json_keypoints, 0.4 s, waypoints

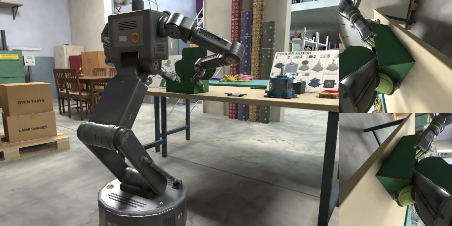R 457 -158 805, 64 -21 -74, 27 96 -4, 3, tips 12 37 123, 17 55 123, 4 56 123, -12 56 121, -27 56 109. L 502 71 803, 67 -5 -74, 14 99 6, 7, tips 14 -33 123, 20 -53 123, 4 -57 123, -13 -57 121, -27 -59 109. Base. Camera -1125 -916 968, 83 53 -18, 54 -84 -1
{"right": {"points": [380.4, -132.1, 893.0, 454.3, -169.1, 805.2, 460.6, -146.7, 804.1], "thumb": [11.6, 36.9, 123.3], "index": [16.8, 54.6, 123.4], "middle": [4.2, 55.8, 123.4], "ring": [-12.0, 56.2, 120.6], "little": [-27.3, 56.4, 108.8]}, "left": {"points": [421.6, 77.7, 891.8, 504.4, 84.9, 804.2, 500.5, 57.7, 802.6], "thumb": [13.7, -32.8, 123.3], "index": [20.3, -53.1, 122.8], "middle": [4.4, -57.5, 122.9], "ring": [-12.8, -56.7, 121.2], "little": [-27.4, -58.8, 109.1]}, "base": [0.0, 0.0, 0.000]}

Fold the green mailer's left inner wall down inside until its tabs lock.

{"right": {"points": [379.2, -135.8, 877.1, 455.8, -172.4, 791.7, 461.2, -153.1, 790.7], "thumb": [20.3, 74.8, 101.8], "index": [20.2, 37.4, 115.3], "middle": [4.6, 48.7, 119.7], "ring": [-11.6, 52.4, 119.2], "little": [-27.3, 56.0, 108.7]}, "left": {"points": [419.8, 80.7, 873.4, 504.7, 80.5, 788.0, 501.4, 60.8, 787.1], "thumb": [16.5, -44.9, 119.9], "index": [20.7, -54.0, 122.8], "middle": [4.4, -59.1, 124.0], "ring": [-12.8, -56.6, 121.2], "little": [-27.5, -58.8, 109.1]}, "base": [-0.1, 0.1, 0.000]}
